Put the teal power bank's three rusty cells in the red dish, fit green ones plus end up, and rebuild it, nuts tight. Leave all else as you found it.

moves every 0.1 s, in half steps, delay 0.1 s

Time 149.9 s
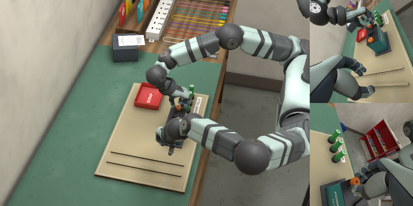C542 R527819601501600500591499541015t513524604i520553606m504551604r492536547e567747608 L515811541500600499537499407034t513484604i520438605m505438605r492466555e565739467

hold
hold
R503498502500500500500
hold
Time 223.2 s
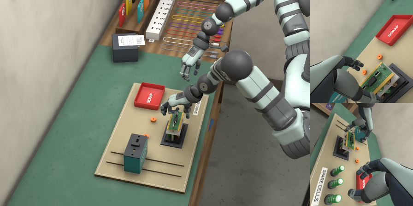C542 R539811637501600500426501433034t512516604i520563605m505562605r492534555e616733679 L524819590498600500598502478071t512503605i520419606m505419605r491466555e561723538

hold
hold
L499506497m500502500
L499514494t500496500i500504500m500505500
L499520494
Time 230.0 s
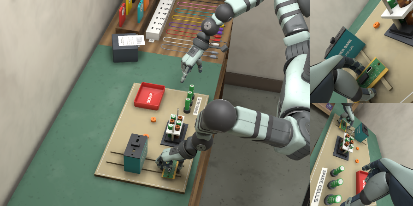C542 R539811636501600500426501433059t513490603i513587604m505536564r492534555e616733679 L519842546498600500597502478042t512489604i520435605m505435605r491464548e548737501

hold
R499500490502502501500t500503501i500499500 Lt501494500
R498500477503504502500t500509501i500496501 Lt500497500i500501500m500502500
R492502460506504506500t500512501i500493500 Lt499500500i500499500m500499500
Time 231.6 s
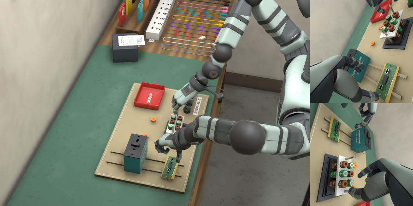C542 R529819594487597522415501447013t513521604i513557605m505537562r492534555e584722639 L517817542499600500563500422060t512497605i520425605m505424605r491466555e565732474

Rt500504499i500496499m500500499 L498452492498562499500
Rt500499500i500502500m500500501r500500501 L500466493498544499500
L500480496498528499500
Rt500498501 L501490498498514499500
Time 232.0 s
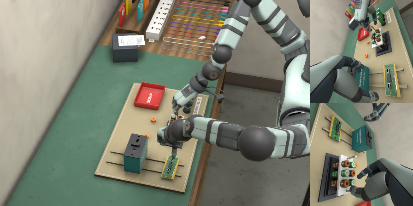C542 R529820594487597522415500447013t513521604i513558605m505536562r492534555e584723639 L516811541500600500538500408060t512497605i520425605m505424605r491466555e567731471

L503496499
hold
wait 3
R502500504 L502500504
L503500507
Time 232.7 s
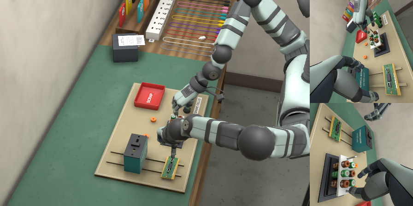C542 R529820594487597522415500447015t513520605i513558605m505536563r492534556e584723639 L516811541501600499537499407060t512497605i520425605m505424605r491466555e567731472

R502500504
hold
hold
hold
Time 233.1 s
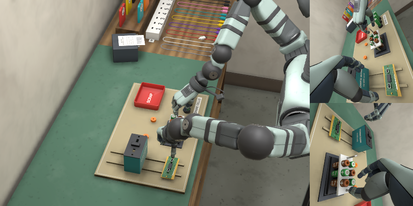C542 R529820595487597522415500447015t513520605i513558605m505536563r492534556e584723639 L516811541501600499537499407060t512497605i520425605m505424605r491466555e567731472

R503508502
R505520503502500501500
R505528503
R503530502
R503526502
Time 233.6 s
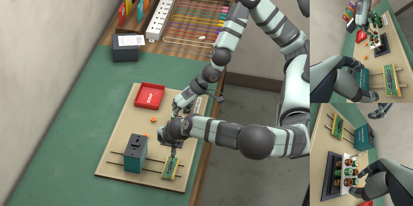C542 R529824595487597522415501447015t513520605i513558605m505536563r492534556e581726638 L516811541501600499537499407060t512497605i520425605m505424605r491466555e567731472

R503520502
R503510502
hold
hold
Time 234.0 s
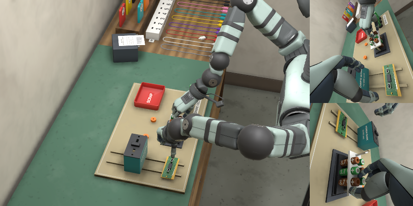C542 R529828595487597522415500447015t513520605i513558605m505536563r492534556e579727638 L516811541501600499537499407060t512497605i520425605m505424605r491466555e567731472

Rt500503500
Rt500506500i500497501
Rt500506500i500493501
Rt500505500i500496500
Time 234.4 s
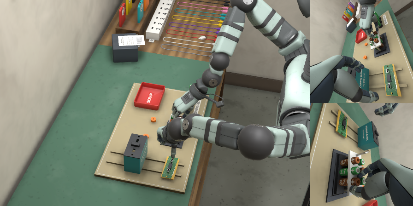C542 R529828595487597522415500447009t513525605i513556606m505536563r492534556e579727638 L516811541501600499537499407060t512497605i520425605m505424605r491466555e567731472

Rt500504500i500494500
Rt500505498i500494498m500500499r500500499
Rt501510496i502488496m500500498r500500498
Rt501514495i502486495m500500497r500500497
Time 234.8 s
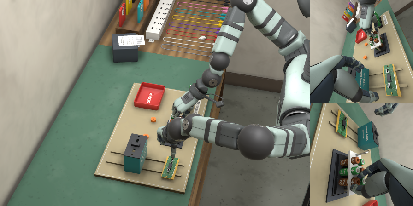C542 R529828595487597522415500447006t513526604i513553605m505536562r492534555e579727638 L516811541501600499537499407060t512497605i520425605m505424605r491466555e567731472

hold
R502488501t501515495i502487495m500500497r500500498
R503472499r500500498
R504450500m500500497r500500498
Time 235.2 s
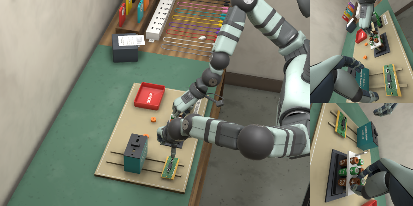C542 R529826595487597522415500447005t513527604i513552605m505537558r492534552e581726638 L516811541501600499537499407060t512497605i520425605m505424605r491466555e567731472

R504434500
R503426502m500500497r500500498
R501424503
R495430511
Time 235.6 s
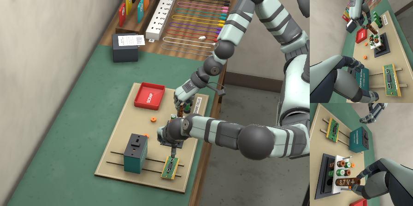C542 R529809595486596522415500447005t513527604i513552605m505537555r492534550e590717640 L516811541501600499537499407060t512497605i520425605m505424605r491466555e567731472

R486440522501496503500t502514496m500500498r500501498e530488528
R474460538506480509500
R463482555514466516500
R453494570515458521500m500501499r500501499
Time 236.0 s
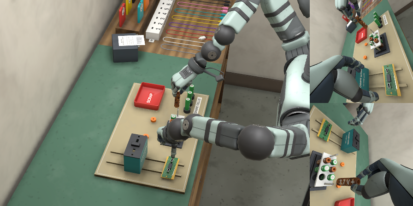C542 R523802602477594525423498436005t513527604i513552605m505537553r492535548e595717648 L516811541501600499537499407060t512497605i520425605m505424605r491466555e567731472

R445500579515454521500
R441502586517452522500
R442502584518450523500
R449508574520448524500
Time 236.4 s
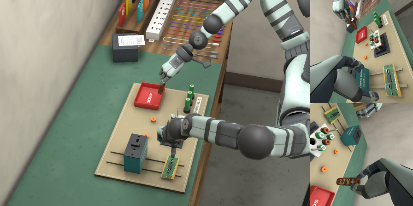C542 R508802622451584522455497411005t513527604i513552605m505538553r492536547e597726662 L516811542501600499537499407060t512497605i520425605m505424605r491466555e567731472

R458518563519450526500
R465530551513464517500
R472540541506480509500
R479558529e472548511
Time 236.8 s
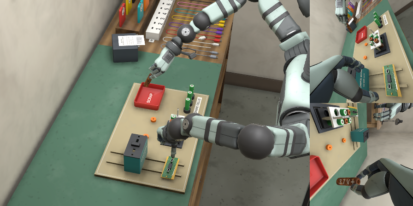C542 R500808631438577515476500403005t513527604i513552605m505538553r492536547e593735667 L516811542501600499537499407060t512497605i520425605m505424605r491466555e567731472

R487568520e471550508
R494556510e476540504
R499536502502500501500
R504514498
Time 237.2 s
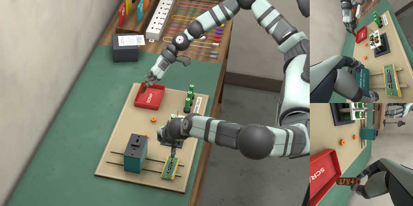C542 R498820634438577515477500403005t513527604i513552605m505538553r492536547e589743669 L516811542501600499537499407060t512497605i520425605m505424605r491466555e567731472

hold
R503498499
hold
R503502499
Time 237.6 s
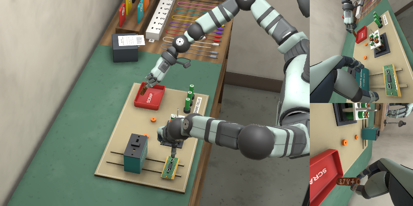C542 R498820634438577515477500403005t513527604i513552605m505538553r492536547e589743668 L516811542501600499537499407060t512497605i520425605m505424605r491466555e567731472

R501510498
R501520498
R499534497
R499542497
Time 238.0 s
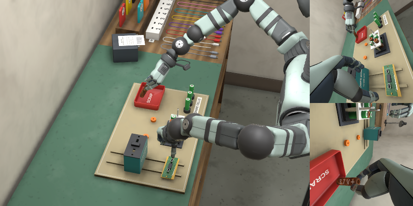C542 R498825633438577515477500403005t513527604i513552605m505538553r492536547e587746668 L516811542501600499537499407060t512497605i520425605m505424605r491466555e567731472

R509536494497500493500
R520524494495500485500
R526522493495500478500
R525530494493500470500
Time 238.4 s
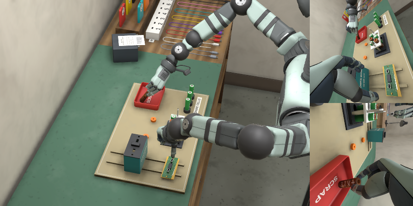C542 R501831632445583513477500403005t512527604i513552605m505538553r492536547e585748667 L517811542500600499537499407060t512497605i520425605m505424605r491466555e567731472

R515534498493500470500
R510530499494500472500
R506524499495500478500
R506518499496500483500
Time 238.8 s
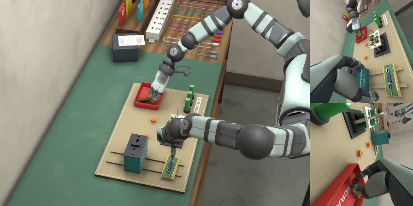C542 R504838631463592509477500403006t512527604i513552605m505538553r492536547e581751665 L516811542501600499537499407060t512497605i520425605m505424605r491466555e567731472

R506510499496500491500
hold
R502498501
hold
Rt502511496i501490497
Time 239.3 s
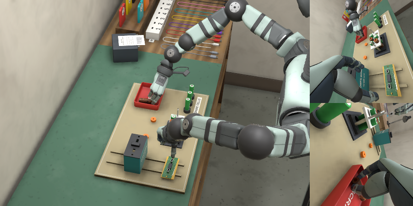C542 R504840631467594508477500403006t512527604i513552605m505538553r492536547e580752664 L516811542501600499537499407060t512497605i520425605m505424605r491466555e567731472

Rt500504499i500497499
Rt500499500i500501500
hold
Rt500499500
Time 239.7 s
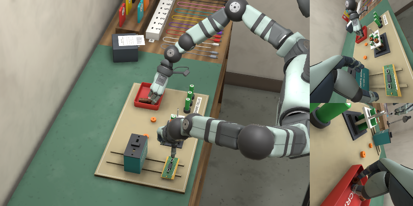C542 R504840631467594508477500403008t512526604i513554605m505538553r492536547e580752664 L516811542501600499537499407060t512497605i520425605m505424605r491466555e567731472

Rt500499500i500501500
Rt500497500i500503500
Rt500496500i500504500
Ri500502500m500499503r500499502
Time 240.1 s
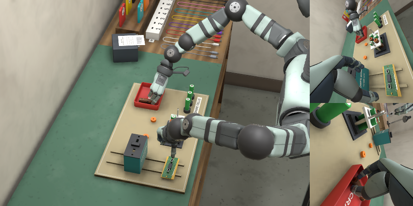C542 R504840631467594508477500403011t512523604i513556605m505538553r492536547e580752664 L516811542501600499537499407060t512497605i520425605m505424605r491466555e567731472

Rm500499505r500499504
Rr500499504
Rm500500504r500499504
R502496501m500500504r500499504
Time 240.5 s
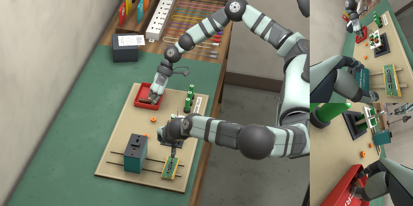C542 R504840631467594508477500403013t512521604i513557605m505536558r492534552e580752664 L516811542501600499537499407060t512497605i520425605m505424605r491466555e567731472

R502488501m500500504
R503474499i499501500m500500502r500500502
R504450498m500500502
R505428492r500500501
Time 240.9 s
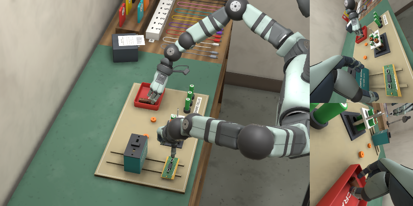C542 R504836631467594508477500403014t512521604i513558605m505536561r492534555e582749664 L516811542501600499537499407060t512497605i520425605m505424605r491466555e567731472

R512416477e521454497
R518414460500504500500e525450494
R525430438498528496500e522448488
R530452422496552495500
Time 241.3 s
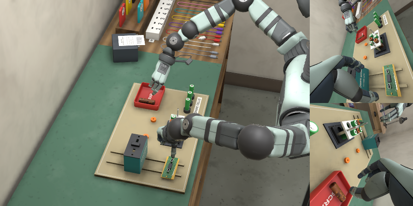C542 R506819625467594509473500404014t512521604i512558605m505536562r492534555e587737663 L516811542501600499537499407060t512497605i520425605m505424605r491466555e567731472

R535474411496560495500
R535488406496556495500
R536496405496552495500
R535500411496550495500
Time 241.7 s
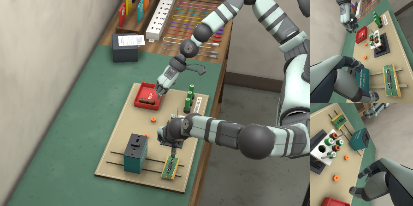C542 R514814606477596518436500423014t512521604i512558605m505536562r492534555e586728652 L516811542501600499537499407060t512497605i520425605m505424605r491466555e567731472

R529500428497544498500
R521502447497536498500
R516510463497522498500
R513518475498510499500
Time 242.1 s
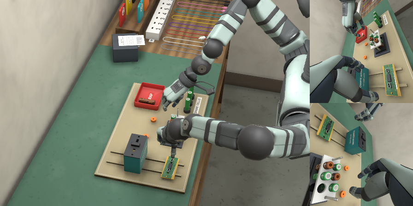C542 R520815592485596522416500445014t512521604i512558605m505536562r492534555e582724637 L516811541501600499537499407060t512497605i520425605m505424605r491466555e567731472

R507524488
R505522496
R503514499
hold
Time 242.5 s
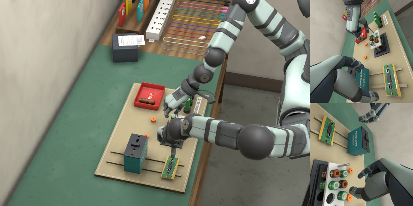C542 R521820589486597522415500447014t512521604i512558605m505536562r492534555e579726635 L516811542501600499537499407060t512497605i520425605m505424605r491466555e567731472

hold
hold
R504508505
R505520508e489518510
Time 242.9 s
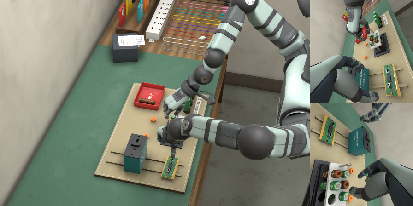C542 R521820589486596522415500447014t512521604i512558605m505536562r492534555e579726635 L516811541501600499537499407060t512497605i520425605m505424605r491466555e567731472

R504528505
R502530504
R503526502
R502520501
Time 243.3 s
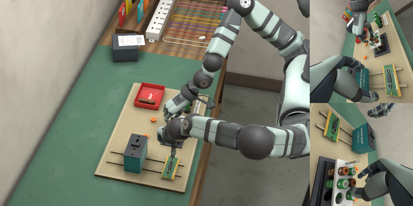C542 R521827590486597522415500447014t512521604i512558605m505536562r492534555e576730635 L516811541501600499537499407060t512497605i520425605m505424605r491466555e567731472

R503512502
R503502502500502500500
hold
R502498501
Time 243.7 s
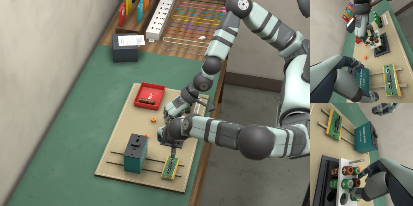C542 R521828590487597522415500448014t512521604i512558605m505536562r492534555e576731635 L516811541501600499537499407060t512497605i520425605m505424605r491466555e567731472

Rt500502500i500498500
Rt500505500i500495500
hold
Rt500505500i500495500
Rt500501500i500498500
Rt501505498i501495498m500500499r500500499
